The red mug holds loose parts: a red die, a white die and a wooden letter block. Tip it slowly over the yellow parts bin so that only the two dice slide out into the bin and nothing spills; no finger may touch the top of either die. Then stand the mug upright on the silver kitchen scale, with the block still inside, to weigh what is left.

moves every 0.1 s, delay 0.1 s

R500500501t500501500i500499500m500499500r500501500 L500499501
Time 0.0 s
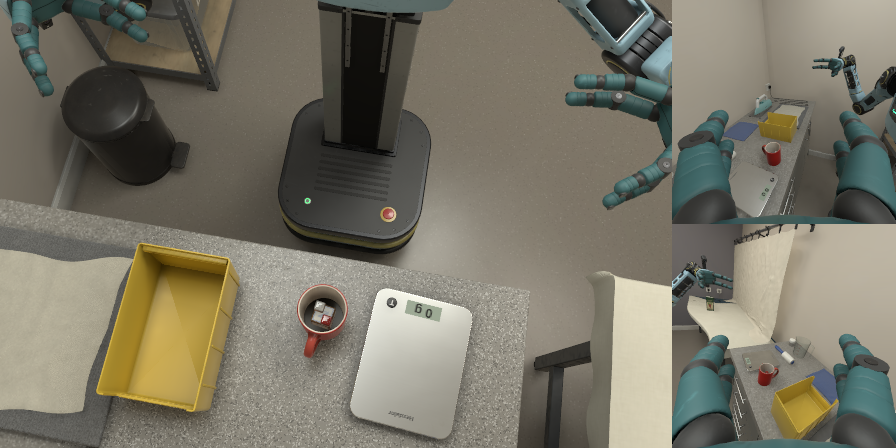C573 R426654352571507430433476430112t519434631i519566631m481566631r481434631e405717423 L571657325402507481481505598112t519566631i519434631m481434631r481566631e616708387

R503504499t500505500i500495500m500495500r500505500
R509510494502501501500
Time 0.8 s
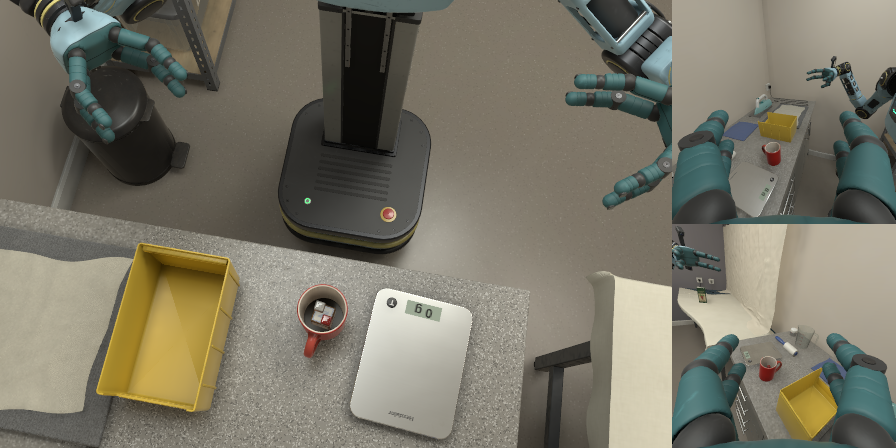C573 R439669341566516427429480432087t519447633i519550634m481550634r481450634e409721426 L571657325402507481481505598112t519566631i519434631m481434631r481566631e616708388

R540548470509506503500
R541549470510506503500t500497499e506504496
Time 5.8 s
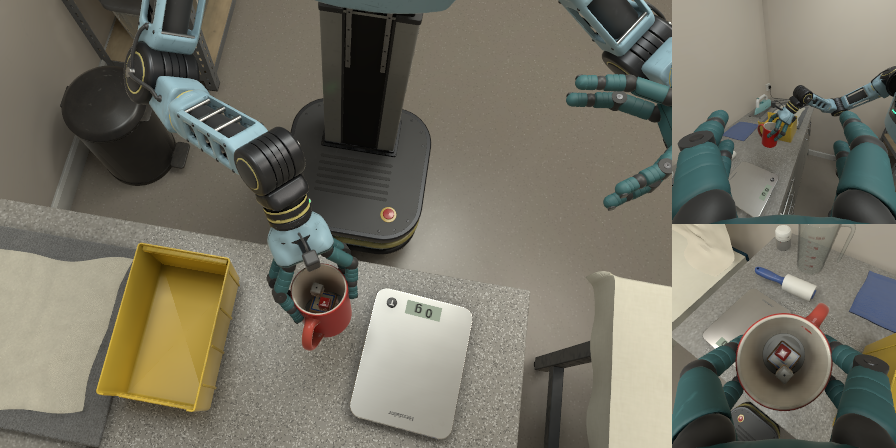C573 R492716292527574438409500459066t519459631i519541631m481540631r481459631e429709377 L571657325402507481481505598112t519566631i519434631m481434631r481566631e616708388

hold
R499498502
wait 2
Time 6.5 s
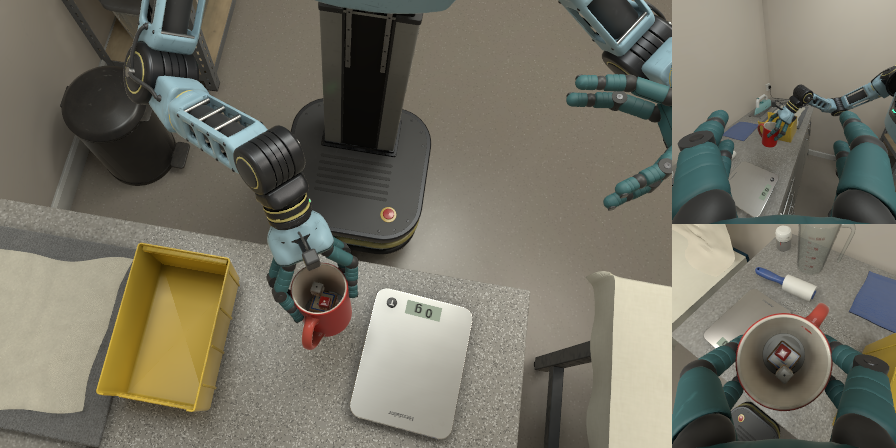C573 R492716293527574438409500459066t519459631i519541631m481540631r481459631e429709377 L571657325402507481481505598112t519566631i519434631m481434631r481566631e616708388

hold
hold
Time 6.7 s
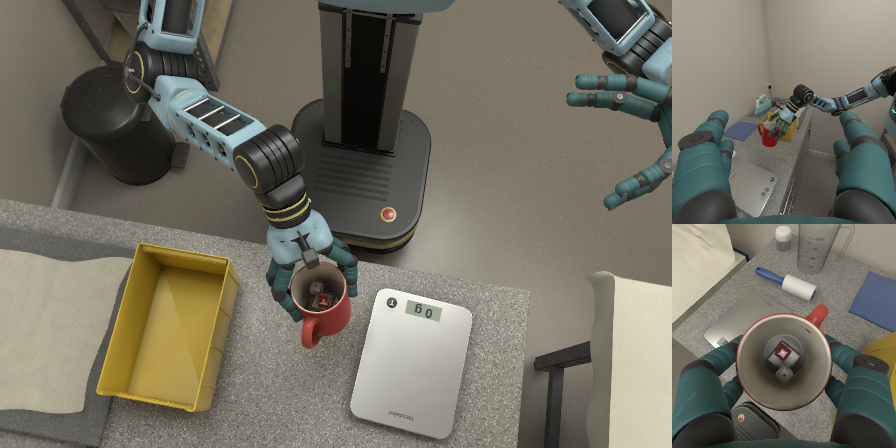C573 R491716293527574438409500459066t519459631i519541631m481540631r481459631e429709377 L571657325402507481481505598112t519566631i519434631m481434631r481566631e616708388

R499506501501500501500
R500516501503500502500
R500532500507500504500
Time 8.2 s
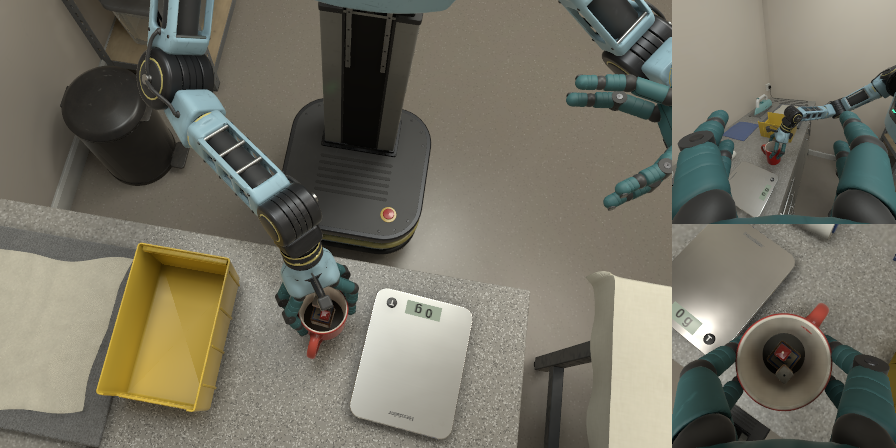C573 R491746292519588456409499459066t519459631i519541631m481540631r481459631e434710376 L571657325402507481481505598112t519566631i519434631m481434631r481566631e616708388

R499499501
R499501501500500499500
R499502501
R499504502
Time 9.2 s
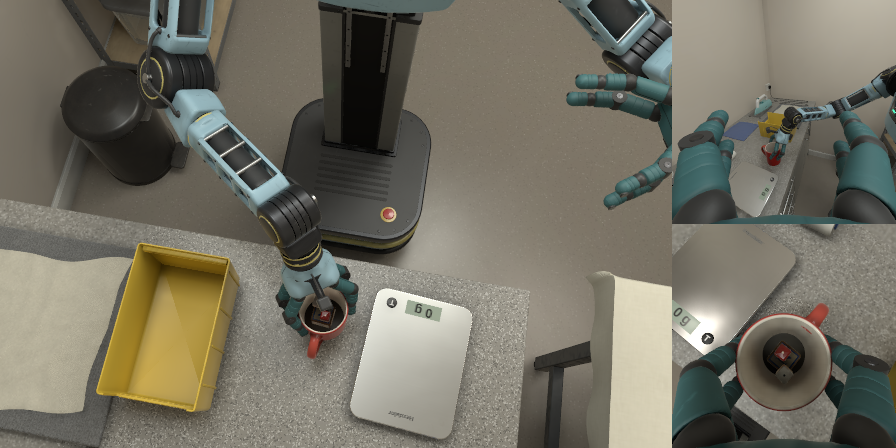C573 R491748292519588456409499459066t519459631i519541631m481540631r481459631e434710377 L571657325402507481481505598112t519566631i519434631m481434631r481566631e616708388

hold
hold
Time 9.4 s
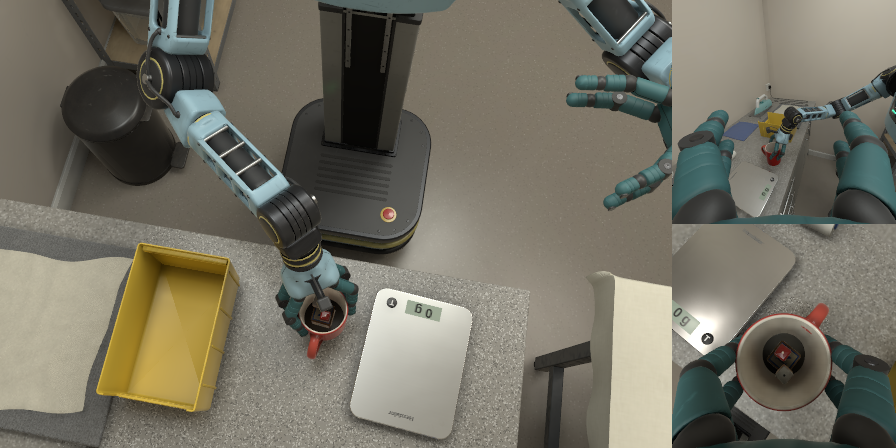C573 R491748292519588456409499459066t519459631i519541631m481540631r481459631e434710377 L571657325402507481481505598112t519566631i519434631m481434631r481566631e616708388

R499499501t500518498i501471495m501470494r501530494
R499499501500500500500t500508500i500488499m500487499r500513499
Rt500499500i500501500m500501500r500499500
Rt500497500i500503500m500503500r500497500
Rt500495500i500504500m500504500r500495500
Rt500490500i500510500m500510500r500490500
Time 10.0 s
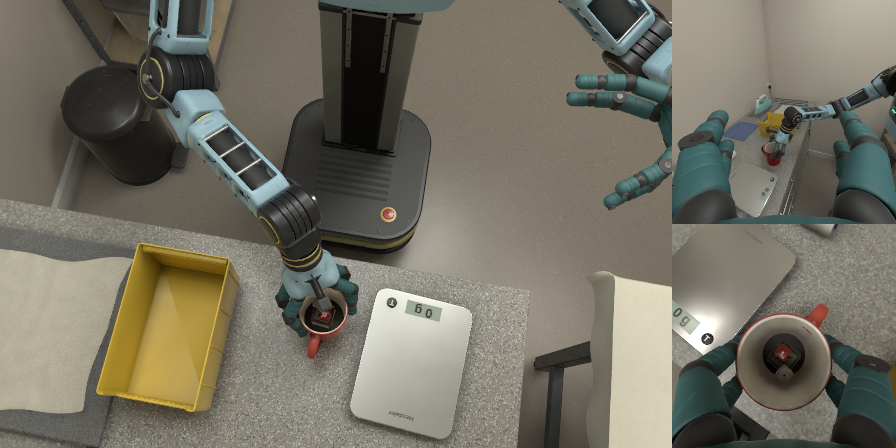C573 R491748292519588456409499459070t519457631i519543631m481542631r481457631e434710377 L571657325402507481481505598112t519566631i519434631m481434631r481566631e616708388

Rt500492500i500508500
Rt500495500m500506500r500495500
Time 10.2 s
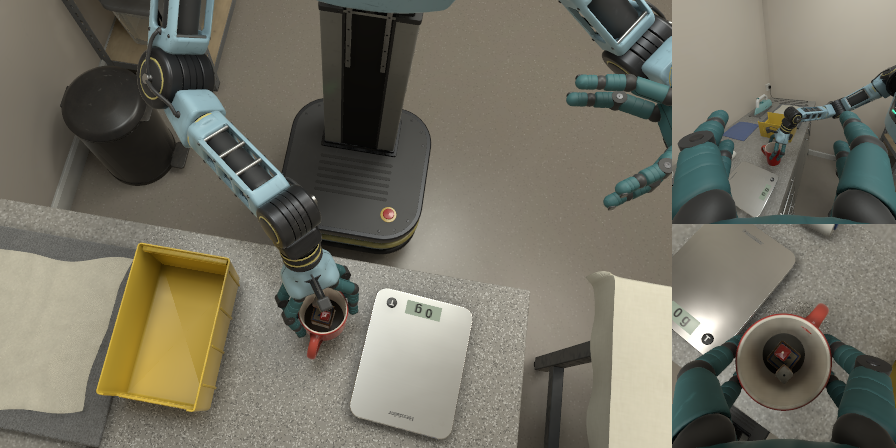C573 R491748292519588456409499459077t519453631i519546631m481545631r481454631e434710377 L571657325402507481481505598112t519566631i519434631m481434631r481566631e616708388

Rt499499500i500502500
R499500502498500499500
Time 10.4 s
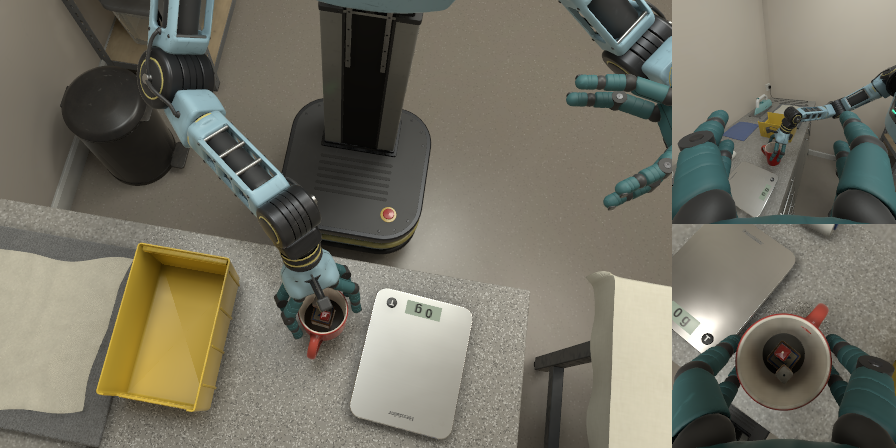C573 R491748292519588456409499459086t519448631i519551631m481551631r481449631e434710377 L571657325402507481481505598112t519566631i519434631m481434631r481566631e616708388

R499500502496500498500t500501500
R499501503492500496500
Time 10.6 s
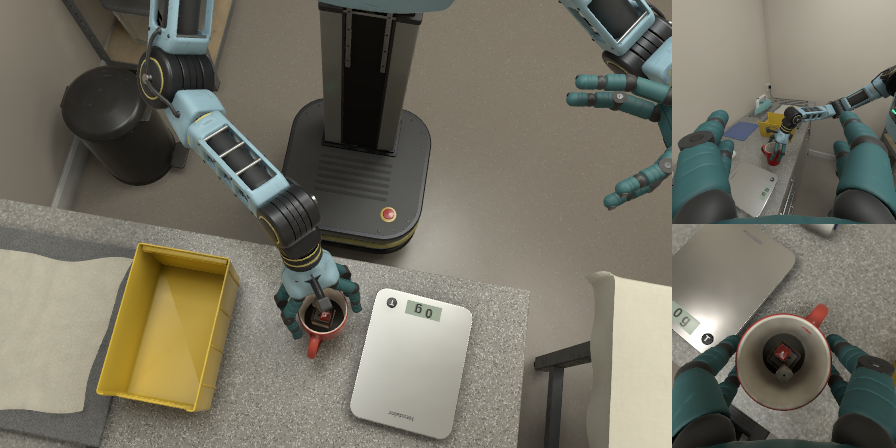C573 R491748292519588456409499459087t518448631i519551631m481551631r481449631e434710377 L571657325402507481481505598112t519566631i519434631m481434631r481566631e616708388

R499501503488500494500
R499502504485500493500
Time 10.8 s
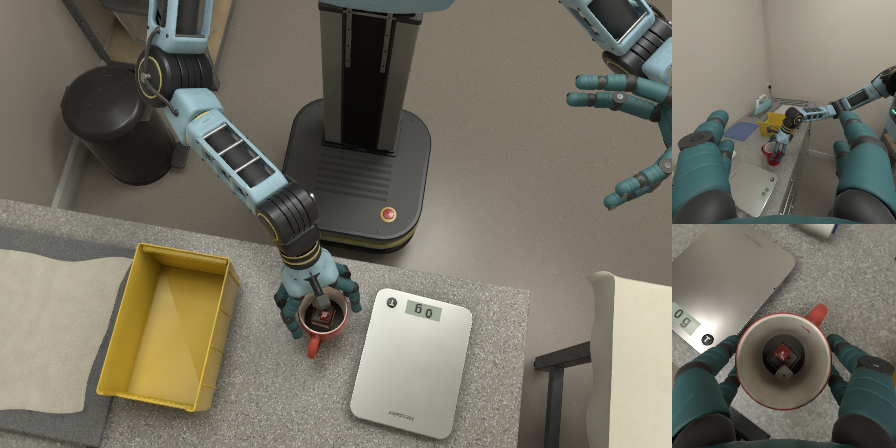C573 R491748292521586453409500459087t519449631i519551631m481551631r481449631e433711378 L571657325402507481481505598112t519566631i519434631m481434631r481566631e616708388

R499502504483500492500t500503500i500497500m500497500r500503500
R499502503485500493500t500505501i500494501m500494501r500507501
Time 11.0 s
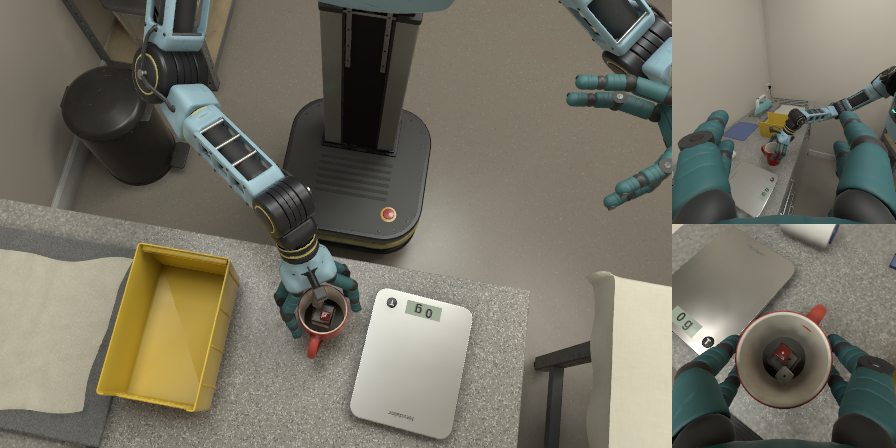C573 R491748292524581446409500459086t519449631i519551631m481551631r481449631e431714382 L571657325402507481481505598112t519566631i519434631m481434631r481566631e616708388

R499501503489500495500t500502500i500498500m500498500r500502500
R500500502493499497500t500507500i500491500m500492500r500509500
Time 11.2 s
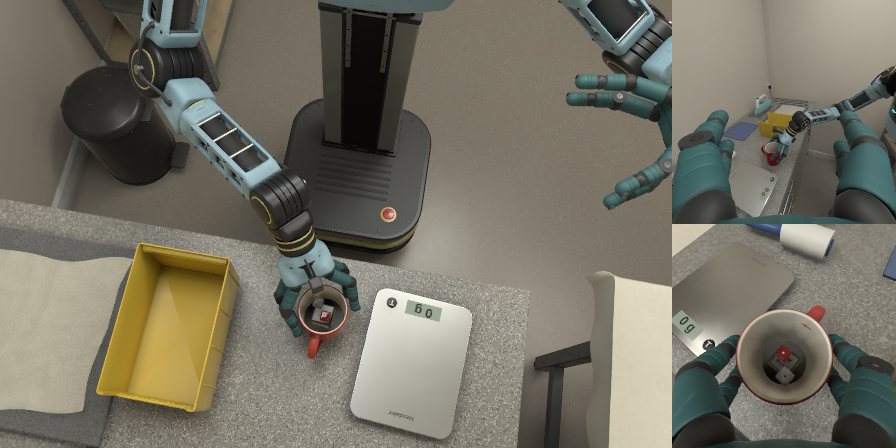C573 R491749293527574439409500460082t519451631i519550631m481549631r481451631e428716385 L571657325402507481481505598112t519566631i519434631m481434631r481566631e616708388

Rt500499499i500500499m500501499r500499499
R499499501498500499500t500499500
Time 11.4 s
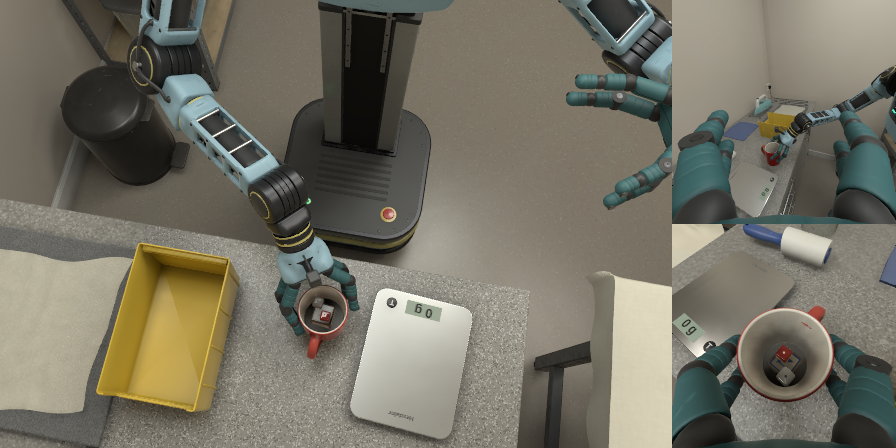C573 R491749293529571435409500459078t519453631i519547632m481547632r481453632e427717387 L571657325402507481481505598112t519566631i519434631m481434631r481566631e616708388

Rt500504500i500501500m500498500r500502500
Rt500513500m500488500r500512500
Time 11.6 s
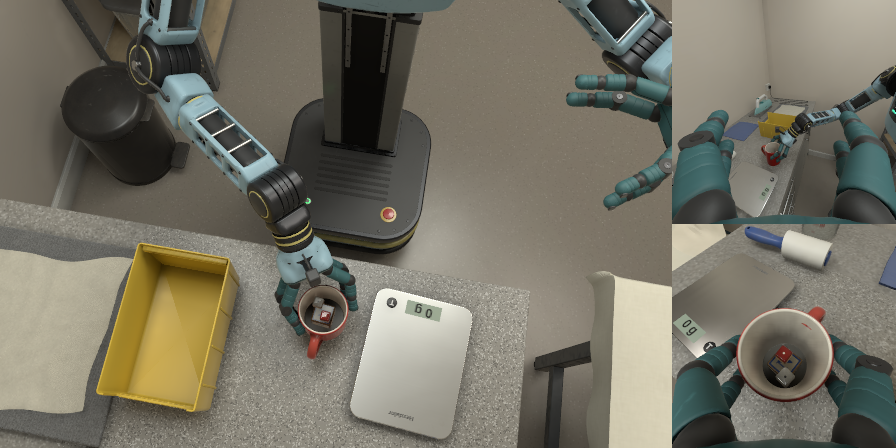C573 R492749293529570435409500459077t519453631i519547631m481546631r481454631e427717388 L571657325402507481481505598112t519566631i519434631m481434631r481566631e616708388

Rt500512500m500488500
Rt500501500i500495500m500497500r500503500
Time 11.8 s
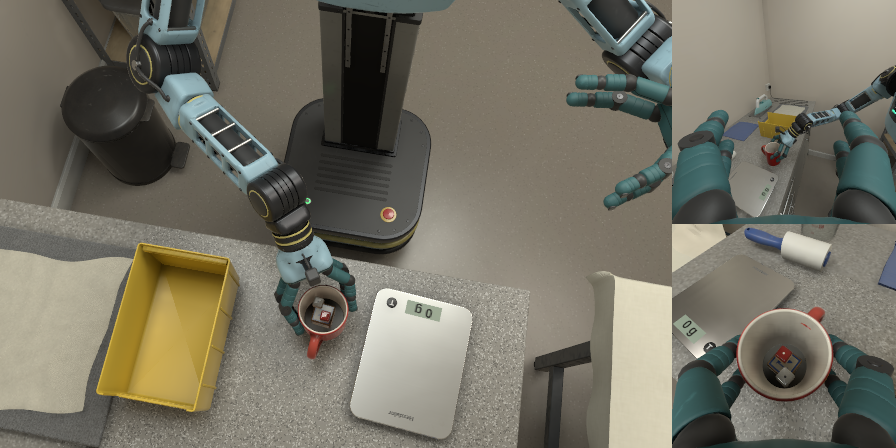C573 R492748293529569434409500459072t519459631i519547631m481544631r481459631e427718388 L571657325402507481481505598112t519566631i519434631m481434631r481566631e616708388

R499500501t500509499i500480499m500482499r500513499
Rt500518498i500466496m500469495r500526496
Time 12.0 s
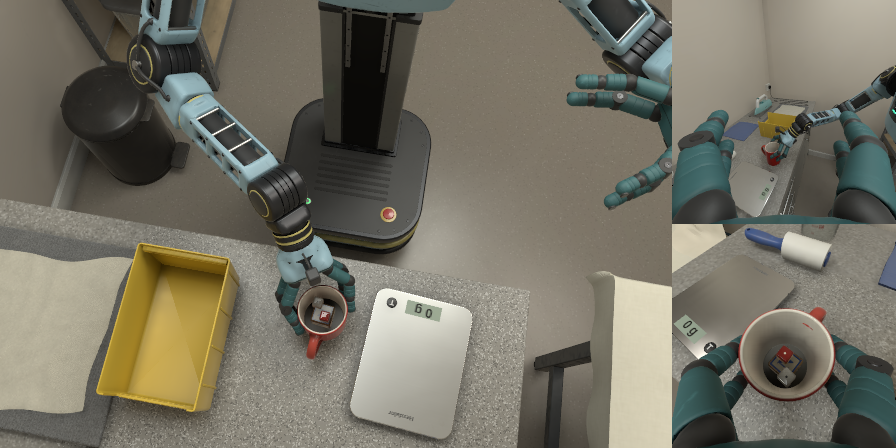C573 R492748293529569434409500459072t519459631i519547631m481544631r481459631e427718388 L571657325402507481481505598112t519566631i519434631m481434631r481566631e616708388

Rt500523496i500464494m500464493r500533493
R500493502i500466494
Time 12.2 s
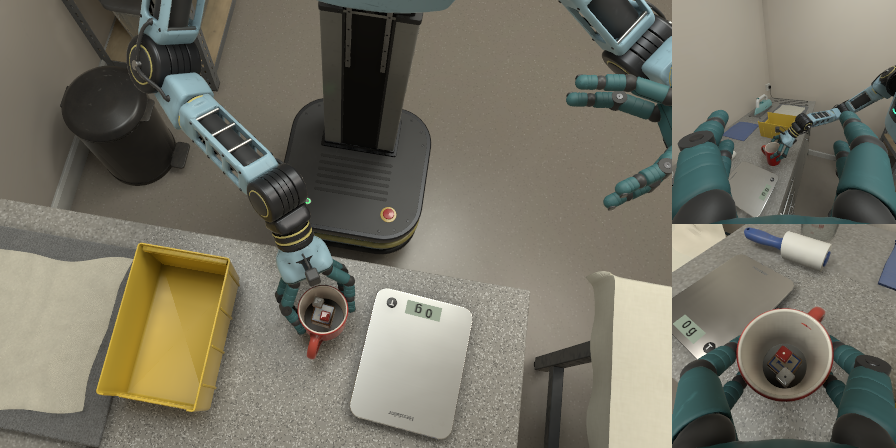C573 R491749293529570434409500459068t519459631i519543631m481542631r481459631e427717388 L571657325402507481481505598112t519566631i519434631m481434631r481566631e616708388

R500484502i500467494m500466493
R499467501500500500500
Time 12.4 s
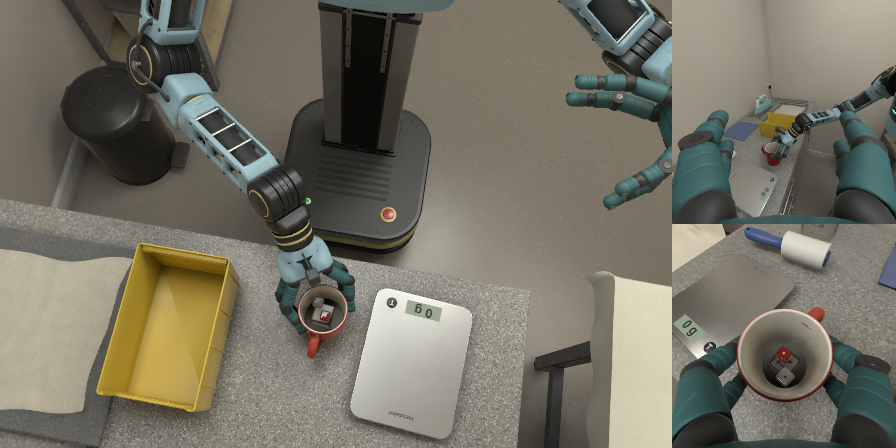C573 R492748293529570434409500459068t519459631i519543631m481542631r481460631e427717388 L571657325402507481481505598112t519566631i519434631m481434631r481566631e616708388

R499451501501500500500
R499438501e500485481
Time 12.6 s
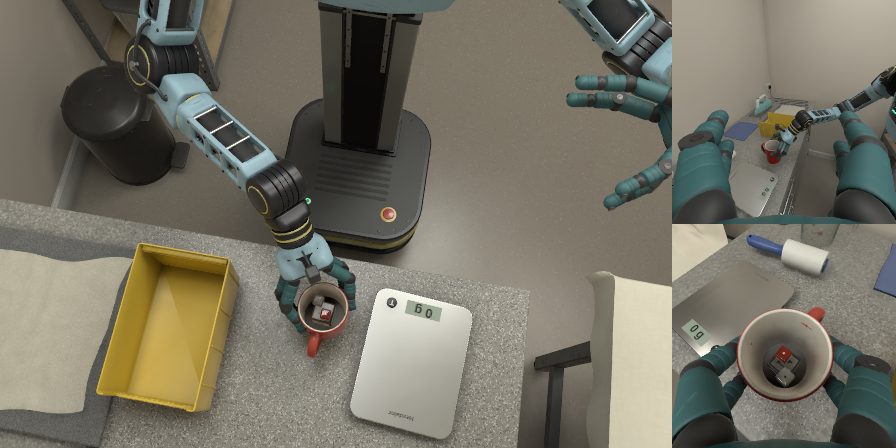C573 R491743293529570435409500459068t519459631i519543631m481542631r481460631e426717387 L571657325402507481481505598112t519566631i519434631m481434631r481566631e616708388

R499432501501500501500e502482478
R500438501501500501500e504482479
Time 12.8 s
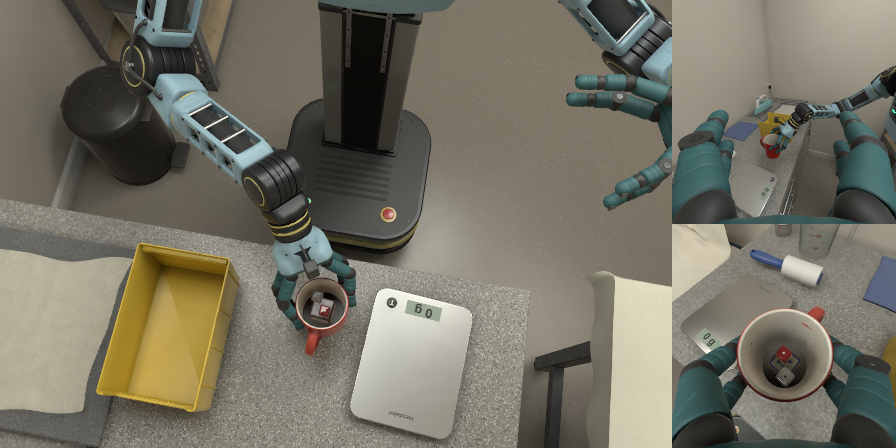C573 R491733293529570435409500459068t519459631i519543631m481542631r481460631e426714384 L571657325402507481481505598112t519566631i519434631m481434631r481566631e616708388

R500448501
R499465502501500500500
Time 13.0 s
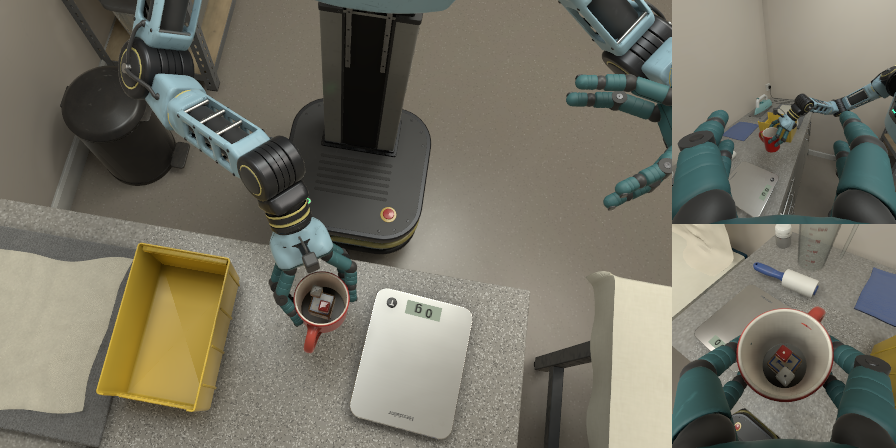C573 R492723293528571436409500459068t519459631i519543631m481542631r481460631e426711381 L571657325402507481481505598112t519566631i519434631m481434631r481566631e616708388

R499480502
hold
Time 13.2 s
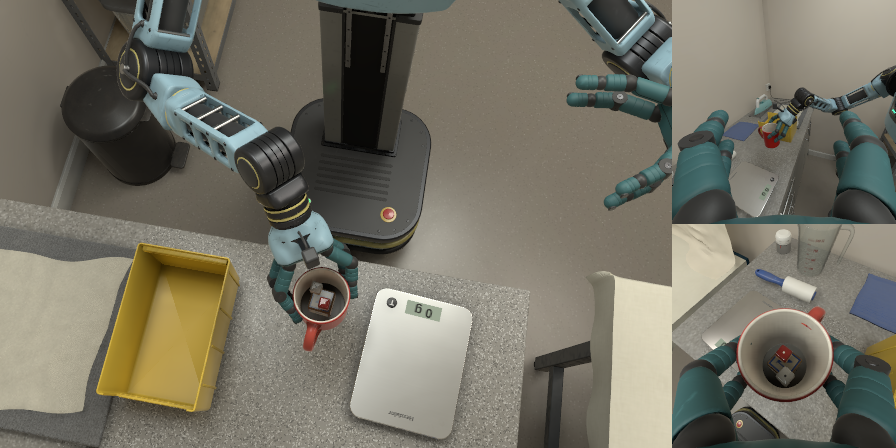C573 R492717293528572436409500459068t519459631i519543631m481542631r481460631e427709378 L571657325402507481481505598112t519566631i519434631m481434631r481566631e616708388

hold
hold
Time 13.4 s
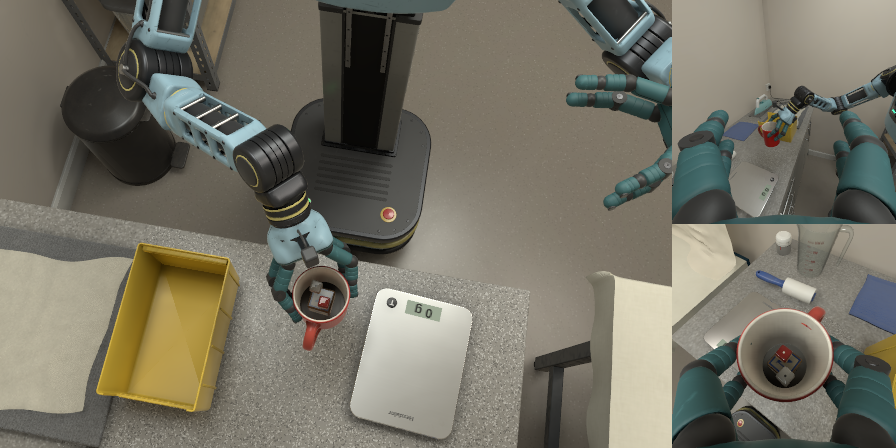C573 R492716293528572436409500459068t519459631i519543631m481542631r481460631e427708378 L571657325402507481481505598112t519566631i519434631m481434631r481566631e616708388

hold
R493495501500499503500
R486491501501499507500
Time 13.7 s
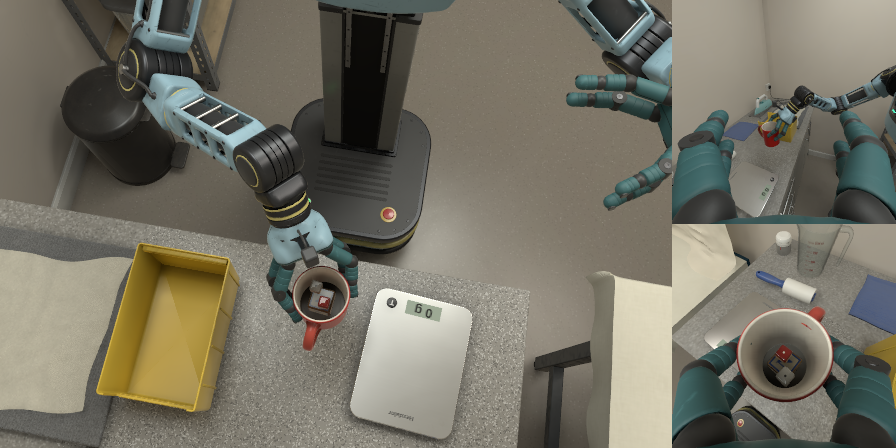C573 R492716293528572436409500459068t519459631i519543631m481542631r481460631e427708378 L571657325402507481481505598112t519566631i519434631m481434631r481566631e616708388

R472486501503499512500
R459482501504498517500
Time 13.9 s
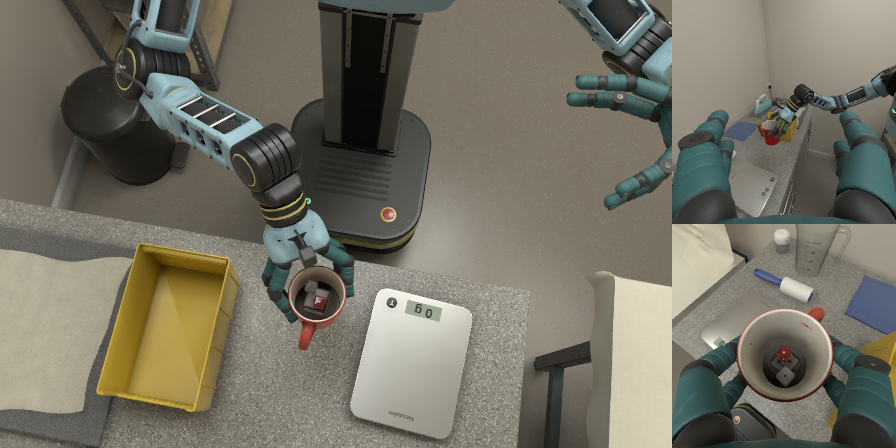C573 R489715293526573437409496459068t519459631i519543631m481542631r481460631e426707377 L571657325402507481481505598112t519566631i519434631m481434631r481566631e616708388

R447481500505498520500
R439482500506498522500e480475494
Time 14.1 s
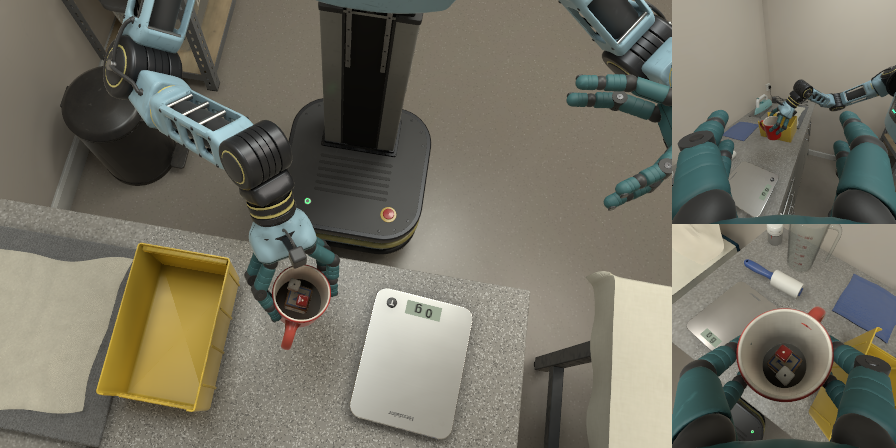C573 R482712293519577439410488457068t519459631i519543631m481542631r481460631e424704376 L571657325402507481481505598112t519566631i519434631m481434631r481566631e616708388

R435484500506498523500e479476496
R434486501506497523500e479477499
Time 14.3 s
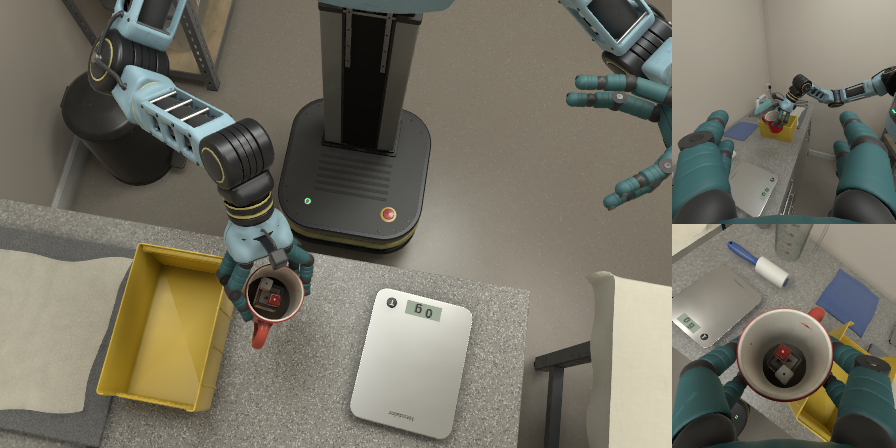C573 R472710292510581442413479456068t519459631i519543631m481542631r481460631e420700375 L571657325402507481481505598112t519566631i519434631m481434631r481566631e616708388

R436488501506497524500e478476500
R438490501506498524500e476471501
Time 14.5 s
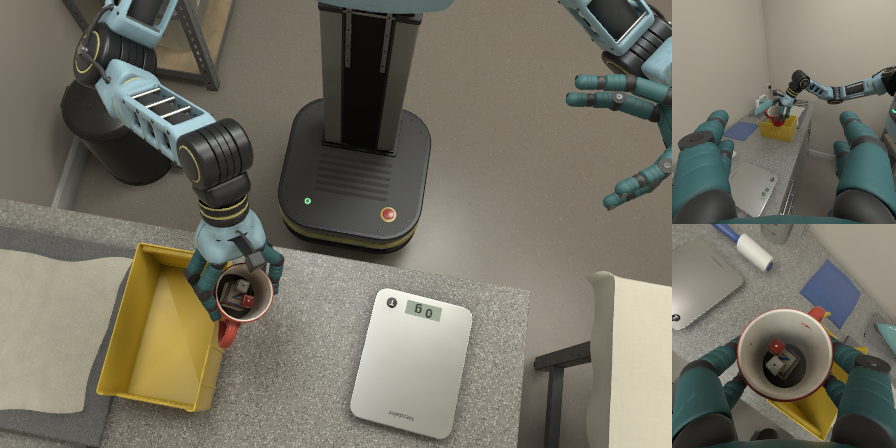C573 R461708292500583445417469453068t519459631i519543631m481542631r481460631e416696374 L571657325402507481481505598112t519566631i519434631m481434631r481566631e616708388

R442493500506498524500e479471501
R446495500506498524500e483475501
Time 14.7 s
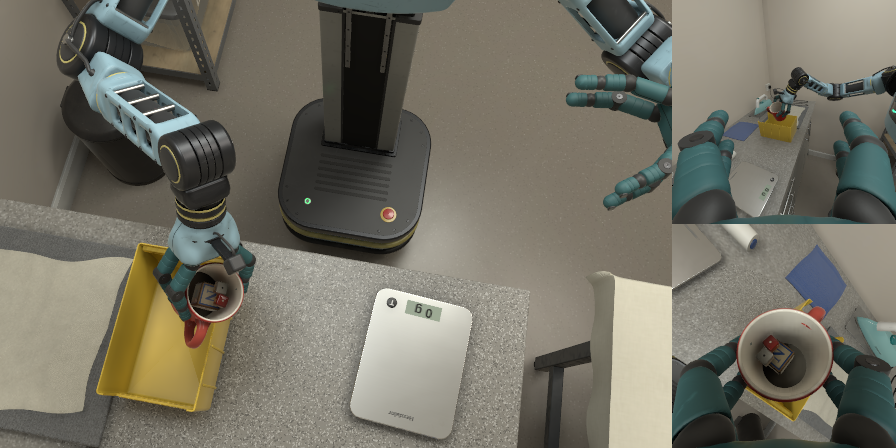C573 R451707292489585448423460451068t519459631i519543631m481542631r481460631e412692375 L571657325402507481481505598112t519566631i519434631m481434631r481566631e616708388

R452496501506498524500e486475501
R457498501505498523500e488475500
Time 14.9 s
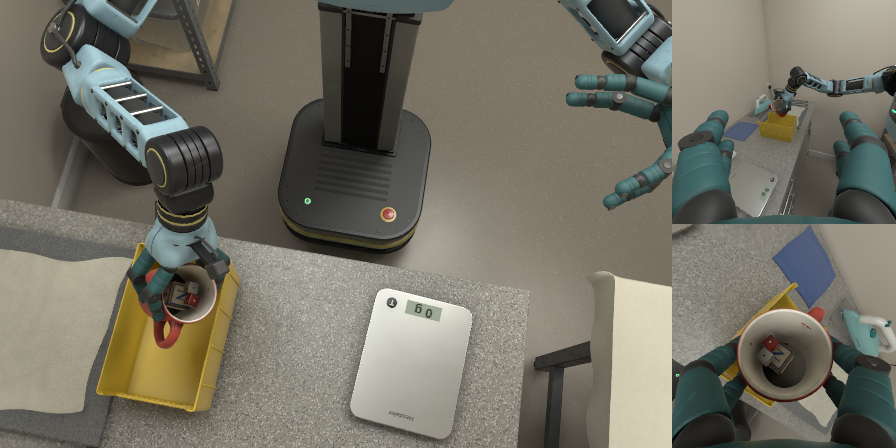C573 R440706292476584451431449448068t519459631i519543631m481542631r481460631e408685375 L571657325402507481481505598112t519566631i519434631m481434631r481566631e616708388

R464499501505498523500e492478499
R470501501505498523500e495480498
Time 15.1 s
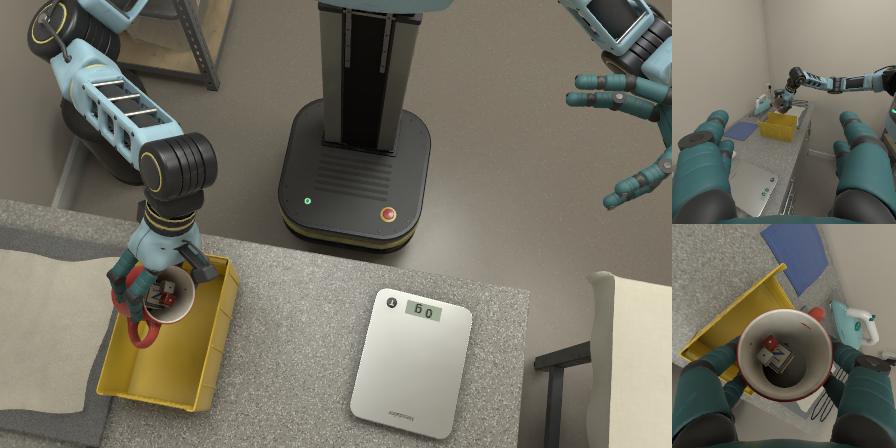C573 R435706292468582453437444446068t519459631i519543631m481541631r481460631e407683375 L571657325402507481481505598112t519566631i519434631m481434631r481566631e616708388

R476502502505498524500e499479495
R481503501504498524500e502479493
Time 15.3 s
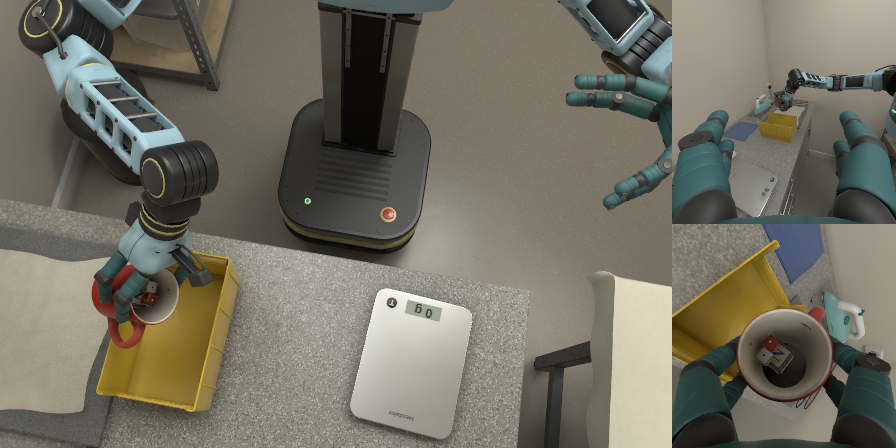C573 R430706292458579455446438443068t519459631i519543631m481541631r481460631e405680375 L571657325402507481481505598112t519566631i519434631m481434631r481566631e616708388

R485504501504498524500e505482492
R489505502504498523500e508485491
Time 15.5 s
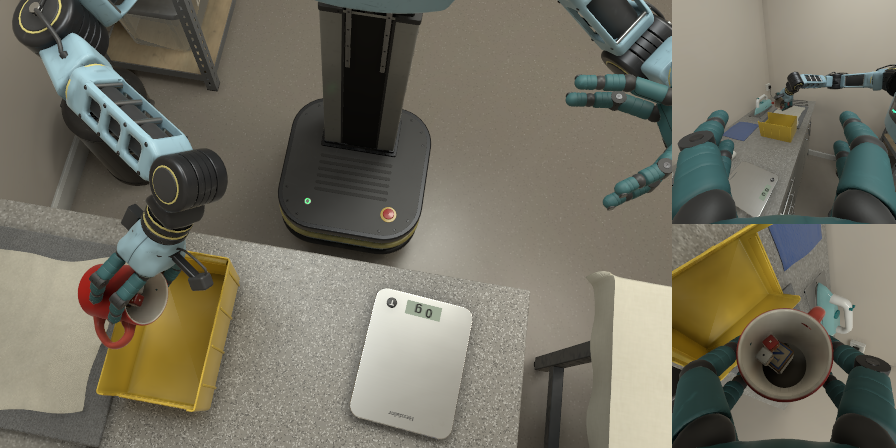C573 R426707292448573456456433441068t519459631i519543631m481541631r481460631e405676374 L571657325402507481481505598112t519566631i519434631m481434631r481566631e616708388

R493506502504498523500e511485489
R495507502504498523500e514487488
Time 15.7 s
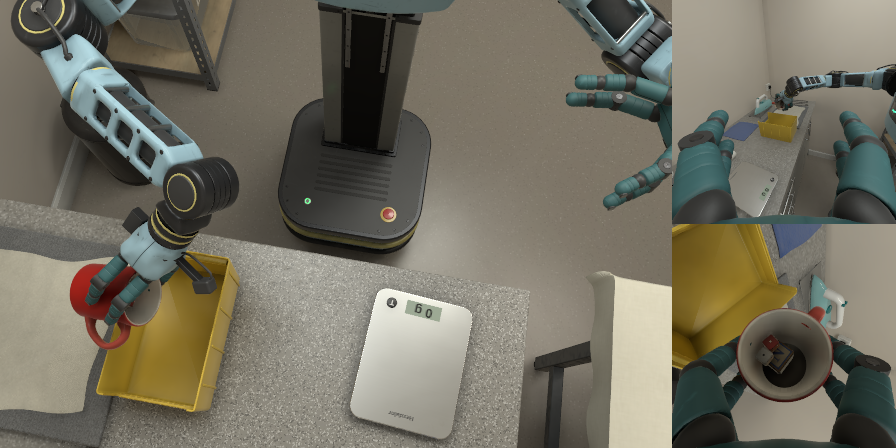C573 R424708292439566457466429439068t519459631i519543631m481541631r481460631e406674373 L571657325402507481481505598112t519566631i519434631m481434631r481566631e616708388

R498509502504497524500e516487487
R499509502503497523500e517488487
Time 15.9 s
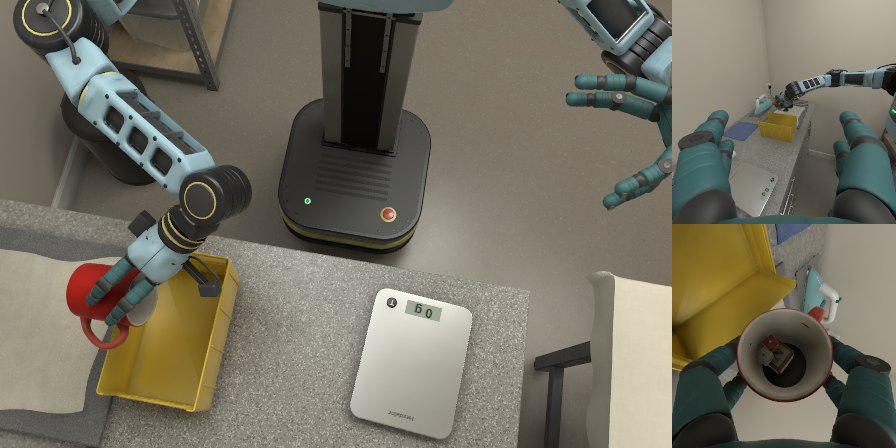C573 R423709292431559458476427436068t519459631i519543631m481541631r481460631e408672371 L571657325402507481481505598112t519566631i519434631m481434631r481566631e616708388

R500509502503498522500e519489487
R500507501502498520500e519491488
